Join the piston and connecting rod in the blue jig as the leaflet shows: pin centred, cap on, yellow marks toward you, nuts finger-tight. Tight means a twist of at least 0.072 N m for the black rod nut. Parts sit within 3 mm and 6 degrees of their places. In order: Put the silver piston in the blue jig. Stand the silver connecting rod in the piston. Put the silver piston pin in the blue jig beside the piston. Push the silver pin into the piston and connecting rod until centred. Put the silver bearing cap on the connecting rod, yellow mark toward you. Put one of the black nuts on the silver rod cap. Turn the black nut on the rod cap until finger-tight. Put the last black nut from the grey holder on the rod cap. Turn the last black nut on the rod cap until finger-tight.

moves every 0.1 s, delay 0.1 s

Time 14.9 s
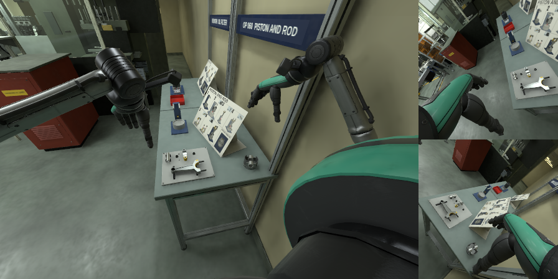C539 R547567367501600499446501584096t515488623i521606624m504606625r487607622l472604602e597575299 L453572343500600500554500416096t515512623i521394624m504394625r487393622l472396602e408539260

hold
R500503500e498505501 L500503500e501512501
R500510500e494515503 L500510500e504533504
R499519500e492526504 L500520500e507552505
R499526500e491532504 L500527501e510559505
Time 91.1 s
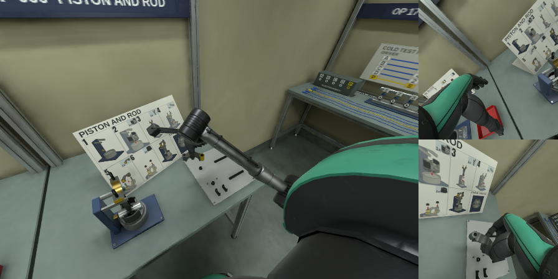C541 R487603348500600500497500600007t516531624i515561626m507544563r490543556l478542551e561596303 L391571274500600500554500416096t515512623i521394624m504394625r487393622l472396602e385541172

R488491493500504500500e487494510
R480488491501502501500e504464539
R488491492500505500500e520433558
R495493493499510499500e513432552
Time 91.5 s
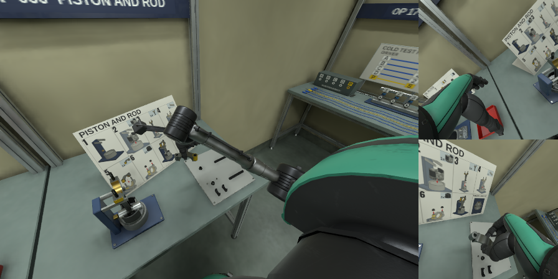C541 R481599345499600501501499600007t515531624i515561626m507544563r490543556l478542551e557592310 L391571274500600500554500416096t515512623i521394624m504394625r487393622l472396602e385540172

R493492491498512500500e497438539
R484488486498511500500e483441532
R481485485499512500500e475437527
R476482482499514500500e465434521
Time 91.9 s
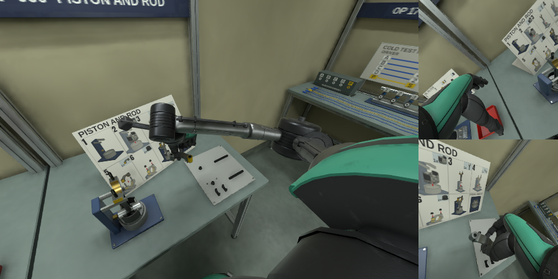C541 R477596340501600500517500599007t515531624i515561626m507544563r490543556l478542551e557566327 L391570274500600500554500416096t515512623i521394624m504394625r487393622l472396602e385541172

R473480479499517500500e455434513
R470477477499519500500e449437504
R468476476500520500500e446444495
R467477475500520500500e447451488
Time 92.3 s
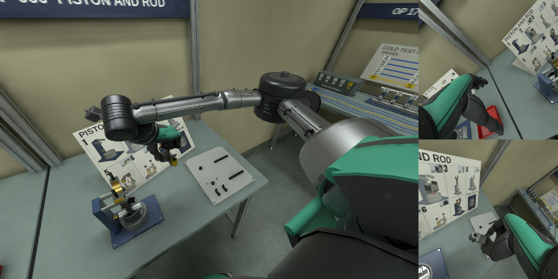C541 R466588332500600500540500592007t515531624i515561626m507544563r490543556l478542551e540540333 L391571274500600500554500416096t515512623i521394624m504394625r487393622l472396602e385541172

R466478474499520500500e448459481
R465482474499520500500e450468477
R464488474499520500500e449475472
R463498474499520500500e450482468
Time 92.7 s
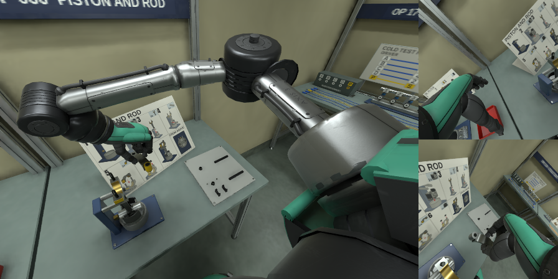C541 R453581323501600500564499577007t515531624i515561626m507544563r490543556l478542551e519523327 L391571274500600500554500416096t515512623i521394624m504394625r487393622l472396602e385540172

R463501475500520500500e453486465
R469503479500517500500e463500472
R477503484500512501500e473507480
R487503491500507501500e485507489
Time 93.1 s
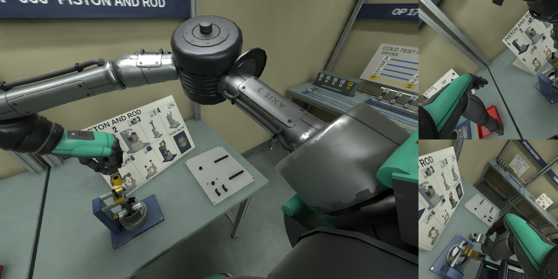C541 R439581314501600500582499558007t515531624i516561626m507544563r490543556l478542551e500518314 L391571274500600500554500416096t515512623i521394624m504394625r487393622l472396602e386540172

R494500496500503501500
R498499499
hold
R500499500500500500500
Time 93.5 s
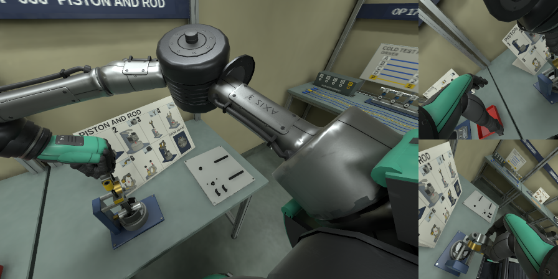C541 R436582312500600500584500554007t515531624i516561626m507544563r490543556l478542551e496521310 L391571274500600500554500416096t515512623i521394624m504394625r487393622l472396602e385541172

R500499500
hold
hold
R501503500501502499500
R502507500501503498500
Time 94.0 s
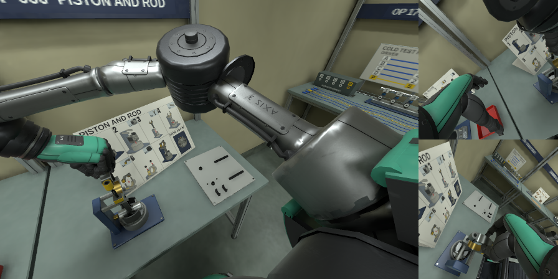C541 R436582312501600500584500554007t515531624i516561626m507544563r490543556l478542551e496521310 L391571274500600500554500416096t515512623i521394624m504394625r487393622l472396602e385541172

R502509500501502498500
R501507500
R500508499t503521493
R500510499
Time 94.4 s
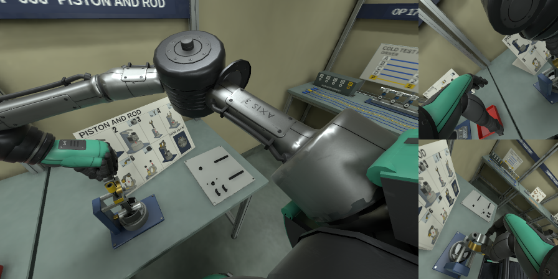C541 R437585312503600501586497552007t515531624i516561626m507544563r490543556l478542551e495523310 L391571274500600500554500416096t515512623i521394624m504394625r487393622l472396602e385541172

R500512499
R501513500e499512503
R501511500e500514503
R501509500
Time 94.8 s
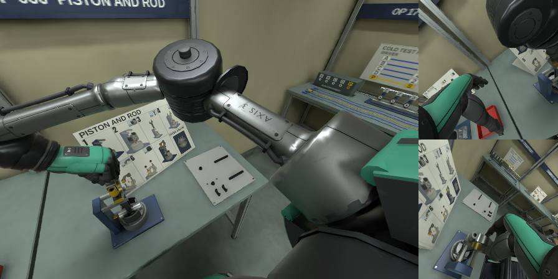C541 R437590311503600501586497552007t515531624i516561626m507544563r490543556l478542551e494525310 L391571274500600500554500416096t515512623i521394624m504394625r487393622l472396602e385541172

R500504500
R500503500
hold
hold
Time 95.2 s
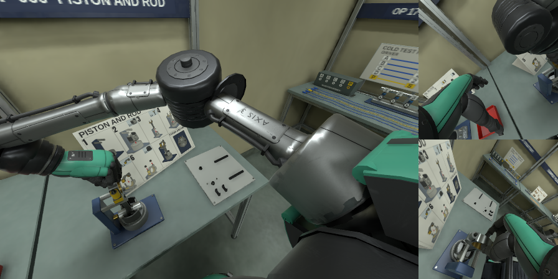C541 R437592312503600501586497552007t515531624i516561626m507544563r490543556l478542551e494528311 L391571274500600500554500416096t515512623i521394624m504394625r487393622l472396602e385541172

hold
Rt502511497i502488496
Rt500499500i500499500
Ri500501500
Rt500499500i500502500
Rt500499500i500502500
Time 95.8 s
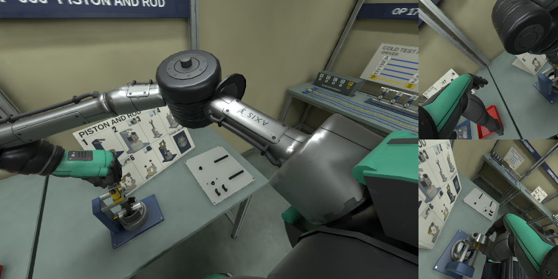C541 R437592312503600501586497552010t515529624i516562626m507544563r490543556l478542551e494528311 L391571274500600500554500416096t515512623i521394624m504394625r487393622l472396602e385541172

Rt500498500i500502500
Rt500496500i499505500m500500503r500500503l501498502
Rt500497500m500499504r500499504l500499502
Rt500499500m499499508r500497504l500498505
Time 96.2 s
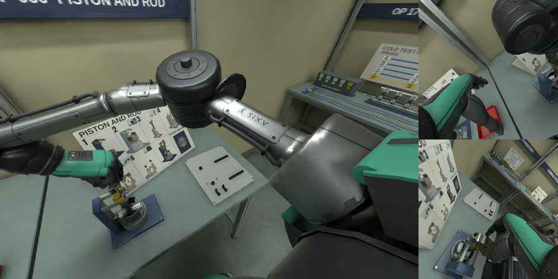C541 R437592312503600501586497552015t515526624i515567626m507544564r490542558l478541552e494528311 L391571274500600500554500416096t515512623i521394624m504394625r487393622l472396602e385541172

Ri500500499r500498505l500500504
Rr500500504l501499503
Rm500500502r500500504
R500494500m500500502l500500502
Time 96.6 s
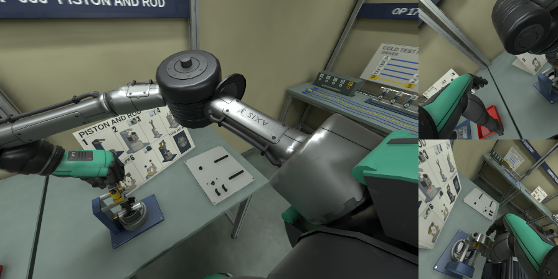C541 R437592312503600501586497552015t515526624i515568625m506543571r490540563l478540557e494528311 L391571274500600500554500416096t515512623i521394624m504394625r487393622l472396602e385541172

R501484500m500500502r500500502l500500502e501487498
R505478503500497500500m500500502e507481502
R514481509500492500500m500501502r500500501
R522488514500487500500l501500501e526481517
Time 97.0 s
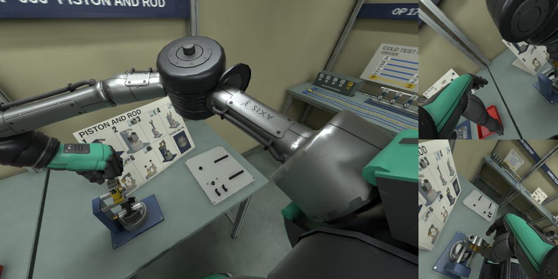C541 R438586312503600501584497554015t515526624i515568625m506543573r490540566l478539559e495524311 L391571274500600500554500416096t515512623i521394624m504394625r487393622l472396602e385541172

R527494518500483500500e532472516
R529500520499481500500e534473515
R528504520499481500500e534481515
R526509520500481500500
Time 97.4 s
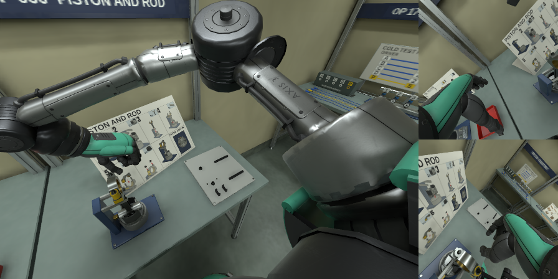C541 R449585319502600501569498572015t515526624i515568625m506544574r490540566l479539560e507515317 L391571274500600500554500416096t515512623i521394624m504394625r487393622l472396602e385540172

R523512521500481500500
R522516522500481499500
R521519522500481499500
R520520522500480500500
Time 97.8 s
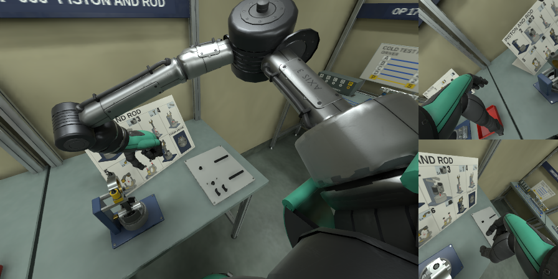C541 R458590328502600501547498588015t515526624i515568625m506544574r490540566l479539560e521513324 L391571274500600500554500416096t515512623i521394624m504394625r487393622l472396602e385541172

R520520522499481500500
R520520522500481500500
R520521522500481500500
R520521522500481501500
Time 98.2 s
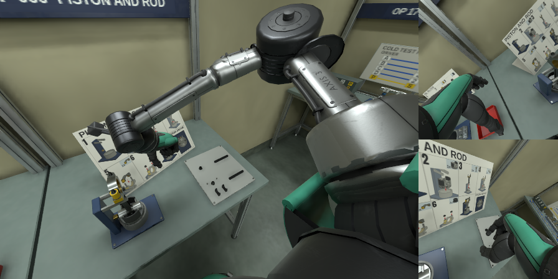C541 R466599337502600501522499598015t515526624i515568625m506544574r490540566l479539560e534515328 L391571274500600500554500416096t515512623i521394624m504394625r487393622l472396602e385540172

R520520522500481501500
R520520522500481500500e542520506
R520520522500481500500e546530505
R520521522500481500500e547534502
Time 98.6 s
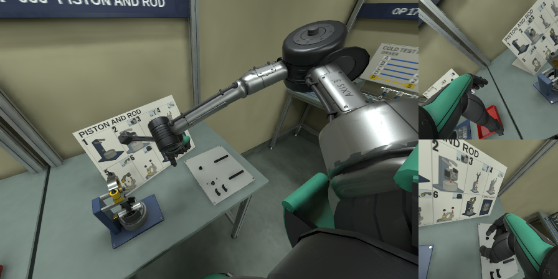C541 R474607345502600500495500600015t515526624i515568625m506544574r490540566l479539560e549520331 L391571274500600500554500416096t515512623i521394624m504394625r487393622l472396602e385541172

R520521522500481501500e544526497
R521521522500481501500e540523493
R520520523500481501500e537519491
R520520523500481500500e534517490
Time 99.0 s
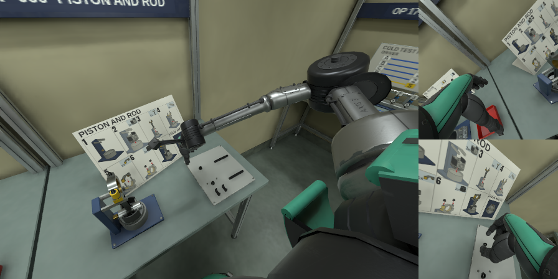C541 R482615354501600500469500595015t515526624i515568625m506544574r490540566l479539560e566530330 L391570274500600500554500416096t515512623i521394624m504394625r487393622l472396602e385540171

R519519522500481501500e527514490
R520522520500481501500e524513490
R520523519500481501500e519515491
R520525517500481500500e516512492
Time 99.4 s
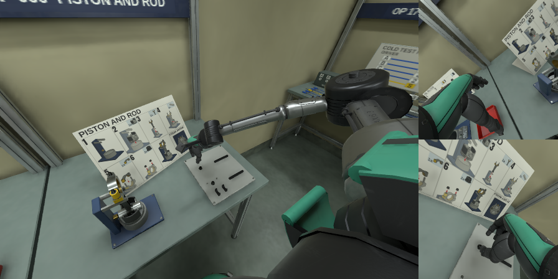C541 R490624362501600500444501583015t515526624i515568625m506544574r490540566l479539560e577537326 L391571274500600500554500416096t515512623i521394624m504394625r487393622l472396602e385541172

R520528515499481500500e509511495
R518525512500483501500e507508496
R514519510500486501500e505507497
R509512506500490500500e503507498
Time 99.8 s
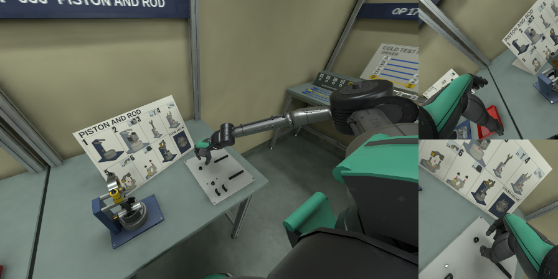C541 R497635368501600499425501567015t515526624i515568625m506544574r490540566l479539560e582541324 L391571274500600500554500416096t515512623i521394624m504394625r487393622l472396602e385540172

R505506503500495500500e501506499
R503503501500498500500
hold
hold
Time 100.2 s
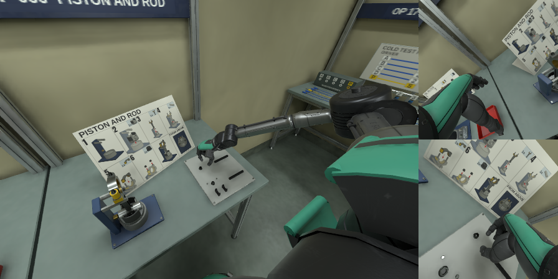C541 R499637369501600499421502561015t515526624i515568625m506544574r490540566l479539560e583543323 L391571274500600500554500416096t515512623i521394624m504394625r487393622l472396602e385541172

hold
R494504498500507500500t500501500
R489509497500513500500t501507499i501495499m500500499r500500499l500500499
R486512497500517500500t500502500i500499500m500500501r499500500l500499500
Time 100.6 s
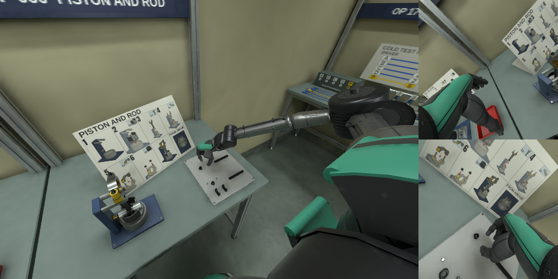C541 R498639369501600499425502566015t515526624i515568625m506544574r490540566l479539560e582544324 L391571274500600500554500416096t515512623i521394624m504394625r487393622l472396602e385541172

R487511498501517500500t500504499i500497499m500499500r500500499
R491512498501511500500t500510498i501490498m500500497r500501498l500500498
R495513498t499500500i500501500m500501500r500500501l500501500
R499511500500501500500t500504499i500497499m500500499r500500499l500501499
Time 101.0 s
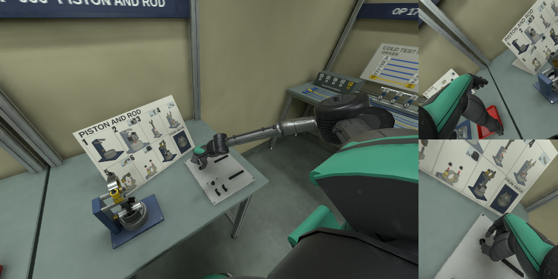C541 R494643368501600499438501578003t516534623i516560624m506543572r490540565l479539558e578549325 L391571274500600500554500416096t515512623i521394624m504394625r487393622l472396602e385541172

R500507500t500493502i499506502m500500502r500500501l500500501
R500503500r500500501
hold
Rt499496501
Rt499496500
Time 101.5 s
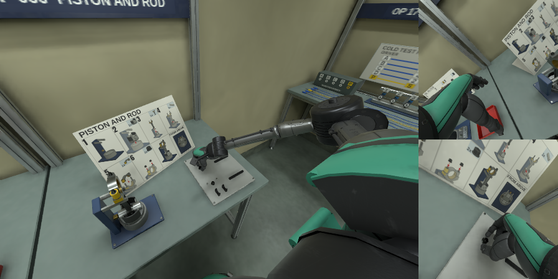C541 R493646368500600499438501579009t515530624i515565625m506543574r490540566l478539559e576551326 L391571274500600500554500416096t515512623i521394624m504394625r487393622l472396602e385541172

Ri499502500
Rt500505500i500496500
Rt500505500
Rt500506500
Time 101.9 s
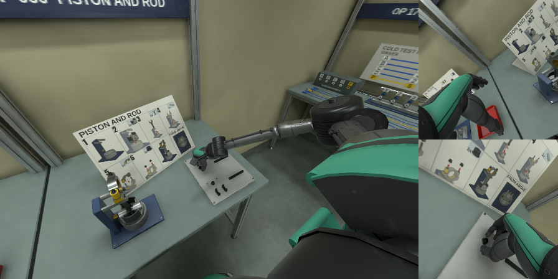C541 R493646368500600499438501579010t515529625i515564625m506543574r490540566l478539559e576551326 L391571274500600500554500416096t515512623i521394624m504394625r487393622l472396602e385541172

Rt500505500i500495500
Rt500505500i500495500
Rt500505500i500495500
Rt500502499i500497499
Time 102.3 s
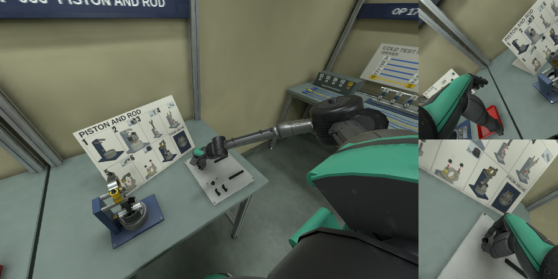C541 R493645368500600499438501579002t515535625i515560626m506544574r490540566l478539559e576551326 L391571274500600500554500416096t515512623i521394624m504394625r487393622l472396602e385541172

Rt501508497i502491497m500500499r500500499
Rt502514495i503485494m500500497r500500497l501500497
Rt502517494i503482493
Rm500500497r500500497
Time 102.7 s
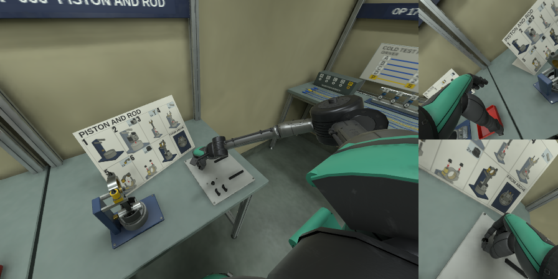C541 R493646368500600499438501579000t515536624i516558625m506544572r490540564l479539558e576551326 L391571274500600500554500416096t515512623i521394624m504394625r487393622l472396602e385541172

Rt502517494m500500497r500500497l501501498
Ri503484494m500500497l501501498
Rm500500497r500500497l500500498
Rm500500497r500500497l500500498
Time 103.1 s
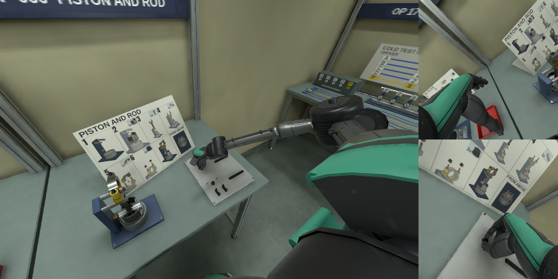C541 R493646368500600499438501579000t515536624i516558625m507544569r490540561l479540555e576551326 L391571274500600500554500416096t515512623i521394624m504394625r487393622l472396602e385541172

hold
R500498499m500500497r500501497l500501498
R500491499
R499484499500498500500
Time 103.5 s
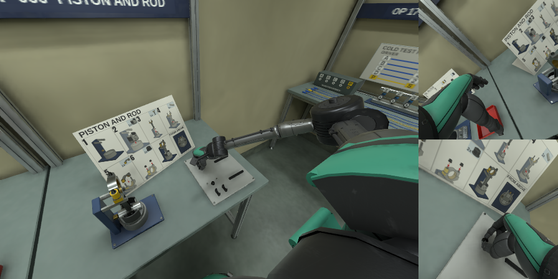C541 R493645368501600499438501579000t515536624i516558625m507544565r490540558l479541552e576551326 L391571274500600500554500416096t515512623i521394624m504394625r487393622l472396602e385541172

R498479498500494500500m500501498r500501499l500501499
R495476497500489500500
R492473495500484500500
R491471495500481500500t503517494r499501499e503483500
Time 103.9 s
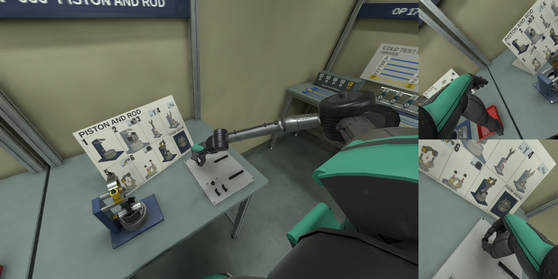C541 R492637367501600499431501572001t515536624i516558625m507545563r490541557l478542551e579547325 L391571274500600500554500416096t515512623i521394624m504394625r487393622l472396602e385541172

R490471494499480500500e501481501
R490471494499480500500
R490472493500479500500
R489473492500479500500
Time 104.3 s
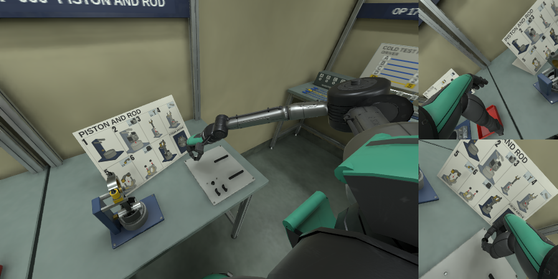C541 R488625365501600499414501550001t515536624i516558625m507545563r490542556l478542551e580540325 L391571274500600500554500416096t515512623i521394624m504394625r487393622l472396602e385540172

R488475490500480500500
R486477488499480500500
R484478487499479500500
R483480485499479500500
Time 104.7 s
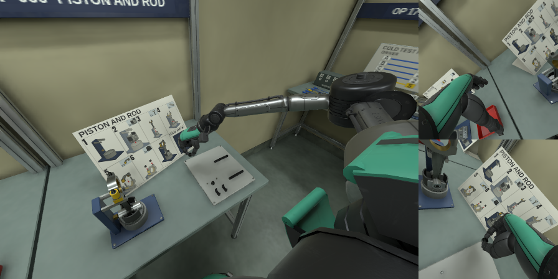C541 R483615361501600499403501524001t515536624i516558625m507545563r490542556l478542551e579538325 L391571274500600500554500416096t515512623i521394624m504394625r487393622l472396602e385541172

R482482484500480500500
R482483483500480500500
R481484482500480500500e485496506
R481484482500480500500
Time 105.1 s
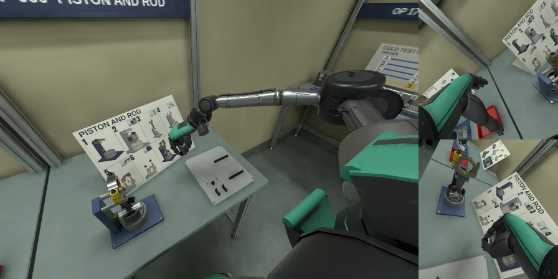C541 R476608354501600499400501496001t515536624i516558625m507545563r490542556l478542551e575537327 L391571274500600500554500416096t515512623i521394624m504394625r487393622l472396602e385541172

R481484482500480500500
R481485482499479500500
R481484482499480500500
R481483482500480500500
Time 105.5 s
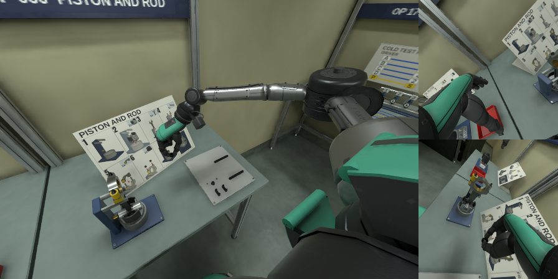C541 R468602347501600499405501468001t515536624i516558625m507545563r490542556l478542551e567537330 L391571274500600500554500416096t515512623i521394624m504394625r487393622l472396602e385541172

R481483482500480500500
R481484482500480500500e473495505
R480484481500480500500e472494504
R481484482500480500500e471495503
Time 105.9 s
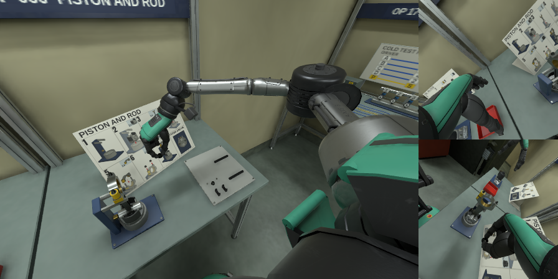C541 R460595340501600499418501443001t515536624i516558625m507545563r490542556l478542551e558536332 L391571274500600500554500416096t515512623i521394624m504394625r487393622l472396602e385540172

R481484482500480500500
R481484482499480500500
R481485482500480500500t504517494r500501500
R481486483500480500500
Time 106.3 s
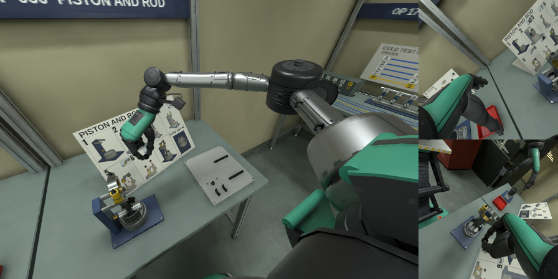C541 R452589333501600499437500422001t515536624i516558625m507545563r490542556l478542551e546534333 L391571274500600500554500416096t515512623i521394624m504394625r487393622l472396602e385541172

R481488483500480500500
R479491483500480499500e461498494
R477495482500480499500e459498491
R476499482500480500500e457499489
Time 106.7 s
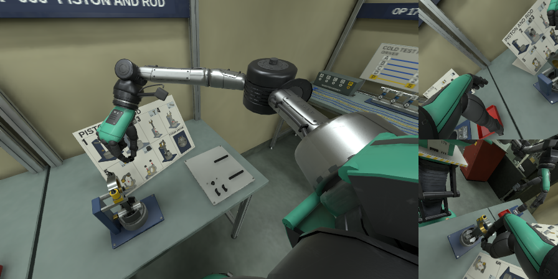C541 R444584326502600500461501408001t517536624i516558625m507545563r490543556l478542551e532533332 L391570274500600500554500416096t515512623i521394624m504394625r487393622l472396602e385540172

R475502483500480500500
R478505485500482500500
R482505488500486500500
R489503492501491500500
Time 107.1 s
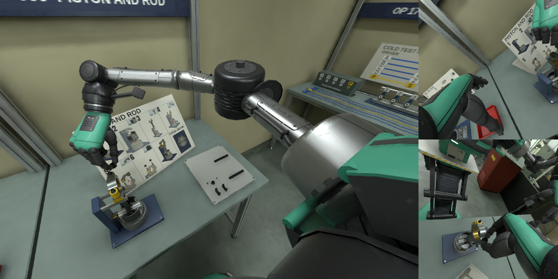C541 R435585319502600499487500401001t517536624i516558625m507545563r490543556l478542551e515534326 L391570274500600500554500416096t515512623i521394624m504394625r487393622l472396602e385541172

R494502496501495500500
hold
R499500500500499501500
R500500500
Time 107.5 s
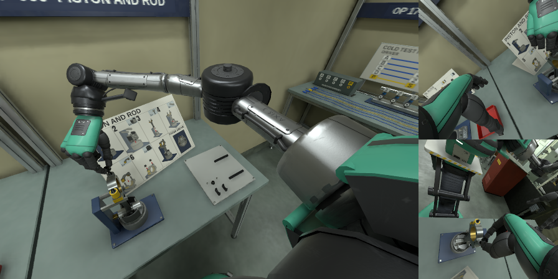C541 R432586318502600500493500400001t517536624i516558625m507545563r490543556l478542551e509535323 L391570274500600500554500416096t515512623i521394624m504394625r487393622l472396602e385541172

hold
hold
Rt501517494
hold
hold
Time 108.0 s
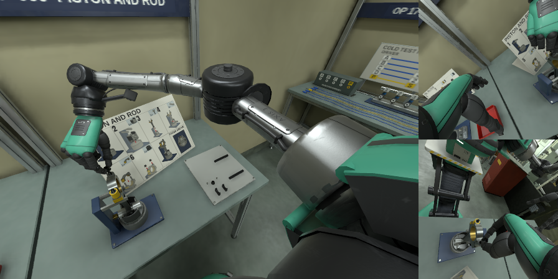C541 R432586318501600500494500400001t516536624i516558625m507545563r490543556l478542551e510535324 L391570274500600500554500416096t515512623i521394624m504394625r487393622l472396602e385540172

R500502500500500499500
R500505499
R500507499
R500506500
